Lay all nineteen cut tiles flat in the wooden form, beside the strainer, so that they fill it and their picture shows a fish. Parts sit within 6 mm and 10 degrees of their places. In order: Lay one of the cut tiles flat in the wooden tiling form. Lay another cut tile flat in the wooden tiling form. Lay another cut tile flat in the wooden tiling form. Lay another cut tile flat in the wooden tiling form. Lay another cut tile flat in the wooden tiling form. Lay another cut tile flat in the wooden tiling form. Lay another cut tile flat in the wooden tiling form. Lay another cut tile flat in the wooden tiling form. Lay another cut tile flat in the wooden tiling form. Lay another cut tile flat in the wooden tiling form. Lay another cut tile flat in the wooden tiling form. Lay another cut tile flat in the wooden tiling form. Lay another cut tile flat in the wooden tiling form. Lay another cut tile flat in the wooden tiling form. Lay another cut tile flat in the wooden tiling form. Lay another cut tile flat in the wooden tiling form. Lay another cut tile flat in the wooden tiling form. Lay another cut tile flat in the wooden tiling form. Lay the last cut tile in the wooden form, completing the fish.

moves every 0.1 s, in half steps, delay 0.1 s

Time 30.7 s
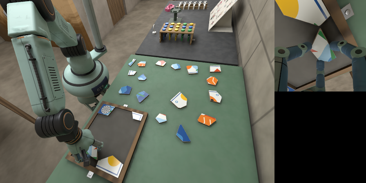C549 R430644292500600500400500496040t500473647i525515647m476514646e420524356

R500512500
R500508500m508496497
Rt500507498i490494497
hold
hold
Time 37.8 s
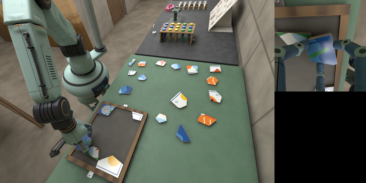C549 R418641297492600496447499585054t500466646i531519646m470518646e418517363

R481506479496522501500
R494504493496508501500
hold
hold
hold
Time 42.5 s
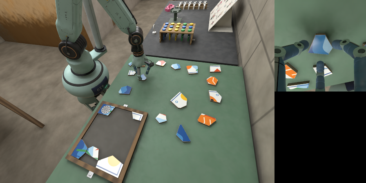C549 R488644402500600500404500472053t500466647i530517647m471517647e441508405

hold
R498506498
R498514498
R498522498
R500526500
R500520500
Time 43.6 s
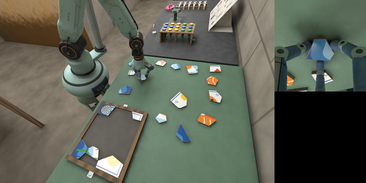C549 R487650402500600500404500472044t500471647i527515647m474515647e446511404

Rt500501499i498499499m501499499
Rt500504498i494497498m505497498
Rt500509497i490495496m509495496
Rt500510496i488493495m512493495
R500490500t500509497
R497476496
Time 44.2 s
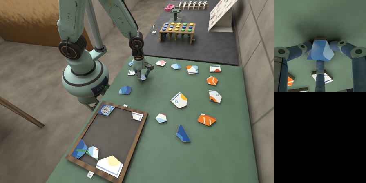C549 R487650402500600500404500472040t500473646i525515646m476514646e446511404

R488466484500492500500
R476466464500484500500
R458468435498472502500
R442472410497460505500
R436480397495452505500
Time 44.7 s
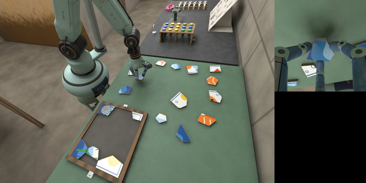C549 R482642394499600500408499460040t500473646i525515646m476514646e436506402

R430490392495450505500
R428496388495450507500
R428500388495448507500
R430500388495448507500
R427500386496448509500
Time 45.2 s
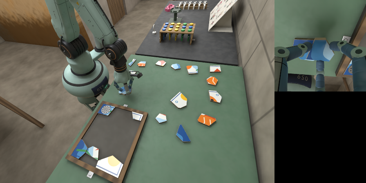C549 R463639365496600496436495423040t500473646i525515646m476514646e427504396

R428500388496450509500
R428500388496450509500
R427502386496450511500
R427502386496448511500
R428506388498448511500
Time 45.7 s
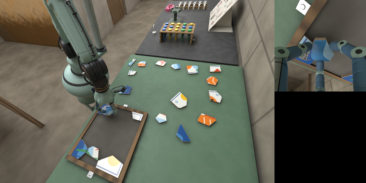C549 R443639334492599492479491403040t500473646i525515646m476514646e425507385

R430508392498450511500
R436510401498456511500
R446510417498464511500
R464508444499476506500
R482506471499486504500i489492496m512495496
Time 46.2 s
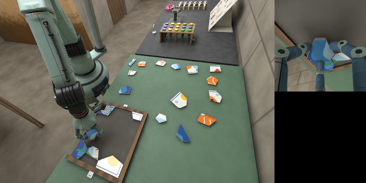C549 R425641307489599488523491403040t500473646i525515646m476514646e421513370

R494504489
hold
hold
hold
R500500498i489494496m509494496
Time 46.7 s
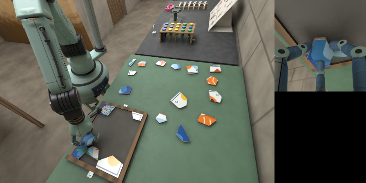C549 R423642304488598487529491405040t500473646i526514646m477514646e421515367

R500504498500502500500t500508498m509494497
R500510498t500507498i490495497m508494497
R502514498m508495497
R502512500
R500508502
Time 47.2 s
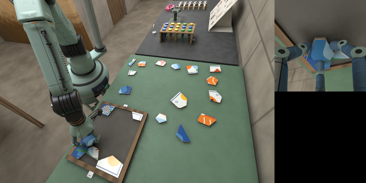C549 R423644303487598487528491404040t500473647i526514647m476514646e421516366

hold
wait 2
R500502500t500504499i495497499m504498499
Rt500499500i499500500m501500500
Rt500498500i502501500m498501500
Rt500496500i503502500m496502500
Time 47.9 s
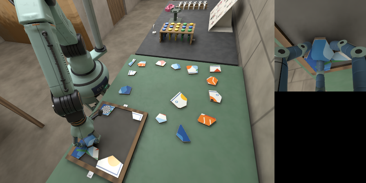C549 R423645303487598487528491404041t500473647i526515647m476514647e422516365

R500494500i503502500
R500486500t500496500i502501500m498501500
R505480503t500498500i500500499
R515480511t500500499i498499500
R541482528502500498500t500501500
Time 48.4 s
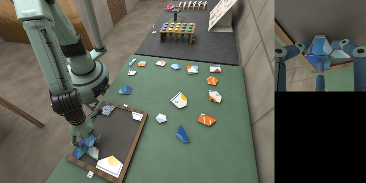C549 R423643304487598487528491404050t500467647i529516647m472516647e421515367

R567484545502498498500
R587488566504498497500
R599494583504498497500
R601498591504496497500
R598500598505496497500
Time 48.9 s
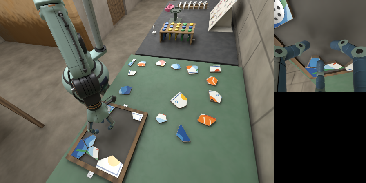C549 R442639318489599488529492405048t500468647i527515647m472516647e426511377

R589500604505498495500
R582500610505498495500
R573500615505498495500
R566502621505496497500
R555502627505496497500
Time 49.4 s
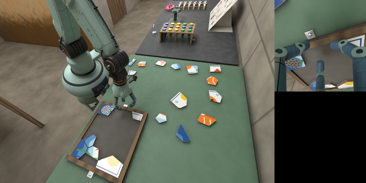C549 R466639347492599491532494405047t500468647i527515647m472516647e432508389

R546502631507498494500
R534500634507498494500
R522500636505498497500
R511500639505496497500
R501502641507496496500
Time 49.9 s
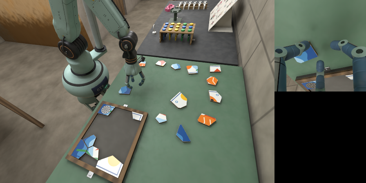C549 R478639382495600493534496406047t500468647i527515647m472516647e433505401

R490504637507498496500
R482504637507498496500
R473508636507498496500
R469514633505498497500
R465518618505498497500
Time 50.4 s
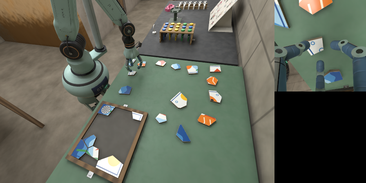C549 R475640420498600497537497407047t500468647i527515647m472516647e432503411

R465520597506498499500
R475518565506498499500
R487512533
R495506513
hold
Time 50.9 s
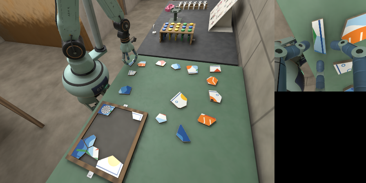C549 R468644442501600499538499408047t500468647i527515647m472516647e435504419

hold
hold
R500508498
R499516496502500502500
R502522498
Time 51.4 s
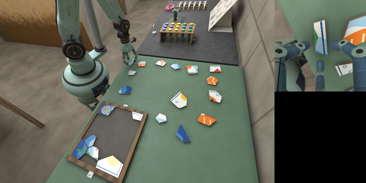C549 R467645442500600500538499408047t500468647i527515647m472516647e436504420

R502524500
R500520500
R498512500t500506500i495497500m504497500
hold
Rt500506500
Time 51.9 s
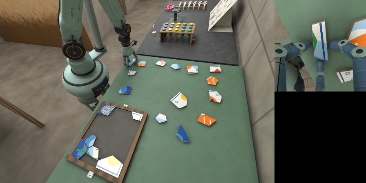C549 R467650442500600501538501408046t500469647i527515647m473516646e441507421

R500506500t500506500i495497500m504498500
Rt500505500i495497500m504498500
Rt500506500i495497500
Rt500506500i495497500m504498500
Rt500501500i498499500m501500500
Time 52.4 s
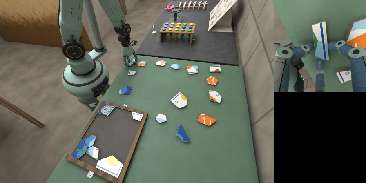C549 R468650442500600500538500408033t500479647i523513647m477513647e441507421

Rt500504498i494497497m505497498
R498506500t500507496i490494495m509495496
R498502500t500509496i487492494m512493495
R500490500i488493495
R501476496500502500500t500506497i490494496m509495497
R508468480500506500500t500505498i492495497m506497498
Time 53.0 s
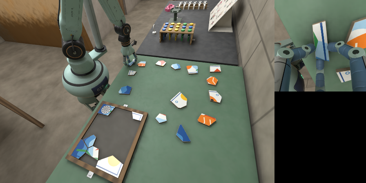C549 R467649442500600501538501408029t500481646i521512646m479512646e440507421

R518466457500510502500
R531468424500518502500
R542472397502524502500m507496497
R542480379503528504500
R540490371501530504500t500507497i490494496m508496497
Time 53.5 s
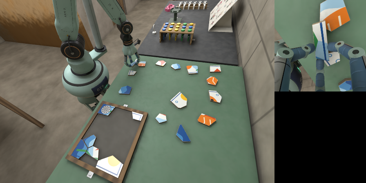C549 R474641426499600502526503403030t500480646i521512646m479512646e432503412

R535496366499532504500t500508496i489494495m509495496
R527500364499532504500i488493495m510495496
R518502361498530502500
R512502361498530502500t500508497
R502500361499532504500i489493495
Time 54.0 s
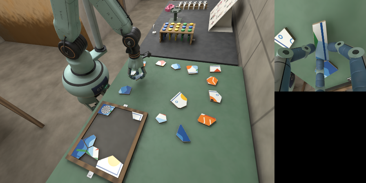C549 R482639390497600506497506400029t500481646i521512646m479512646e435506400

R492500363499530504500
R482502363499530504500
R472502365499532506500
R460502367499532506500
R451502371499530506500
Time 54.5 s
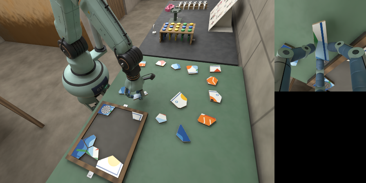C549 R479639353495599509467507406029t500481646i521512646m479512646e438512385

R441502375497530507500
R434502379497530507500
R425502385499530506500
R418502390499530506500
R410502394498530509500
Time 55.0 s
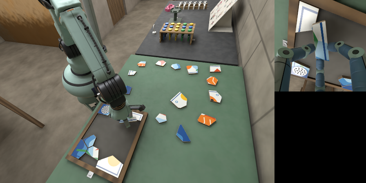C549 R462639320493599512442505419029t500481646i521512646m479512646e434519369

R405502399498530509500
R400504404498532509500
R398506411497530507500
R407506425499526506500
R420506441499522506500
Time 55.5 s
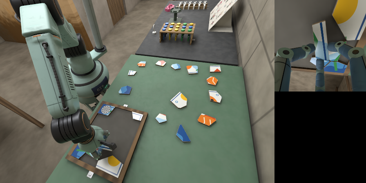C549 R436640293490599514421501439029t500481646i521512646m479512646e425528353

R447506460499516504500
R471504479498508502500t500506498i491494496m509496497
R489502494498502502500t500505498i492494497m507497497
Ri492495497
hold
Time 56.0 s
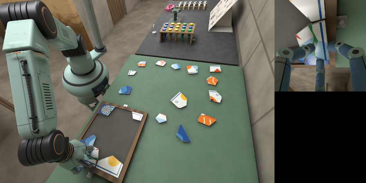C549 R423641284489598515414498449029t500480646i521512646m479512646e419533347

Rm506497498
hold
R500500500500504500500t500505498i492496497m505497498
R498502502500508500500i493496497
R498508502500506500500
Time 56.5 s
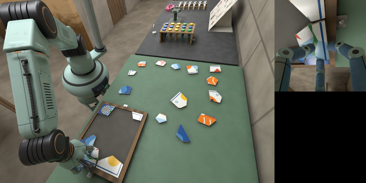C549 R423641284489598515413498450030t500480646i522512647m479512646e420533347

R500512500t500504498m505498498
R502512500
R500508500
hold
hold
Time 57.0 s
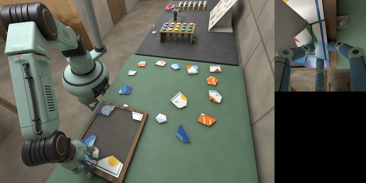C549 R423644284489598515412498453030t500480646i522512646m479512646e420534346

hold
R500502500t500502499i497498499m502499499
R500504500t500500501i499500500m501500500
Rt500498500i502501500m498501500
Rt500496500i504502500m496502500
R502496500
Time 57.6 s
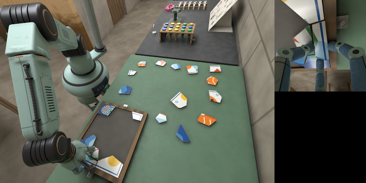C549 R423644284490598515412498452032t500479647i523512647m478512646e420534346

R506490501500502500500m499501500
R522486506498504500500t500497500i499500500
R543484509498504500500t500492500i503502500m497502500
R577486515496508499500t500490500i505503500m494503501
R608488520493512497500
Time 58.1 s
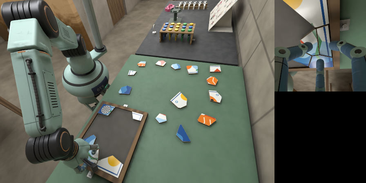C549 R428641285490598514411497454040t500473647i525514647m476514646e422532348

R624492525493514497500m496502500
R632494526495516497500i501501500
R632498526495516497500
R634500525493516497500
R634500527493516495500
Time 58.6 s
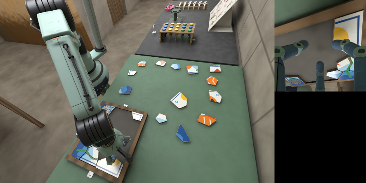C549 R461639291493599510406496467054t500465647i530517647m470517646e435533354

R632502527493514495500
R632502526493514495500
R630504526495516495500
R630508526495516495500
R628514524495514495500
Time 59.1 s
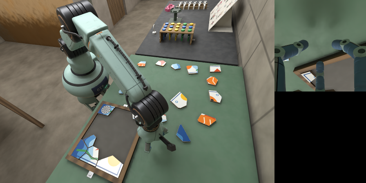C549 R498640298496600504402497481054t500465647i530517647m470517646e451542358

R615520523495514495500
R598520518495512495500
R564516511
R532512506498504498500
R513506501
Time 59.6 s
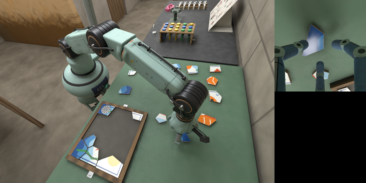C549 R526644304499600500400499492054t500465647i530517647m470517646e464560360

hold
hold
hold
R500506500502498498500
R500514502
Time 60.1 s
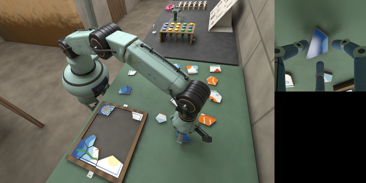C549 R528645304500600500400500493054t500465647i530517647m470517646e465561360

R500522502
R500524500
R500520500
R500512500t500505500i495497500m504498500
R500506500
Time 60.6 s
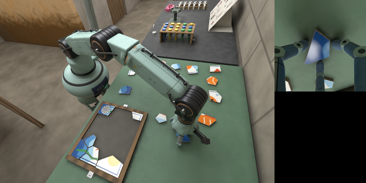C549 R528650304500600500400500493054t500465647i530517647m470517646e465563359

Rt500505500
Rt500505500i495497500m504498500
Rt500505500i495497500m504498500
Rt500501500m501500500
Rt500502499i498499499m501499499
Rt500505498i493496498m506496498
Rt500509497i489494496m510494496
Rt500509497i488493496m511493496
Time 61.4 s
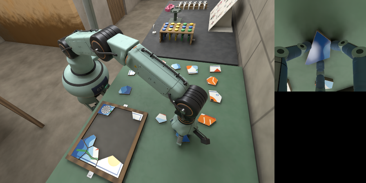C549 R528650304500600500400500493042t500472646i526515646m475515646e465563359

R500502502t500509497
R500492502500498500500
R496478501500496500500
R478466501500486500500
R454464504498470500500
R420466507496446503500
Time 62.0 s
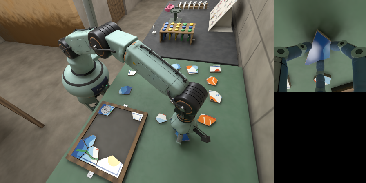C549 R526646304500600500401500487041t500472646i525515646m476514646e464558360

R390470511497426505500
R374480512497416505500
R366488514497412507500
R362494513498410509500
R364498512498408511500i491493497
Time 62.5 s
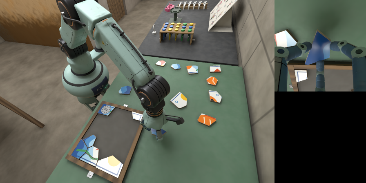C549 R496640307499600496431496428041t500472646i525515646m475514646e448532365

R364500512498408511500
R364502512499408513500
R364502512499408513500
R364502512499410515500
R364504512501410516500
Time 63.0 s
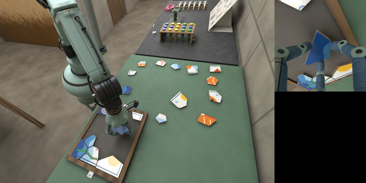C549 R459640310496600491511491401041t500472646i526515646m476514646e432517371

R368506511501412516500i490492496m509493497
R379508509501420514500
R399508507500432512500
R436506505502456510500
R465504501502478508500
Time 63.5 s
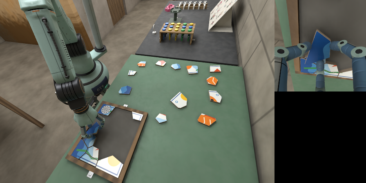C549 R425641314493599487578497437041t500472646i526515646m476514646e420510374

R485502499501492504500
hold
hold
hold
R502502502498498500500i491493497m508493497
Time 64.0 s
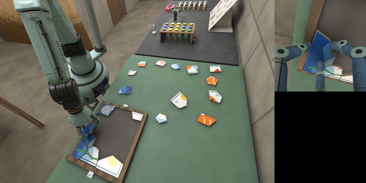C549 R420642314492599487584500445041t500472646i526515646m476514646e419510374

R502504502498496500500t500508497i492493497m507493497
R502508502i492494497
R502512500i493494497m507494497
R500512500m506495497
R500508500t500507498
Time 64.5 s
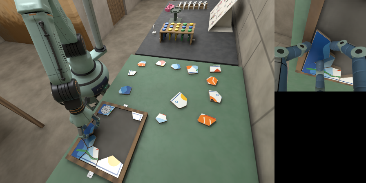C549 R421644314492599486585499447041t500472646i526515646m475514646e419511373

R500504500
Rm506495498
Ri494494498
hold
Rt500506498i495496498m505496498
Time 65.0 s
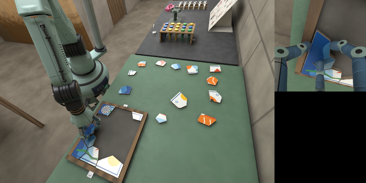C549 R421645314492599486585499447042t500471647i526514646m475514646e419511372

R500502500t500502499i498499499m502499499
Rt500499500i501501500m499501500
Rt500497500i502501500m498501500
hold
R498494500t500498500
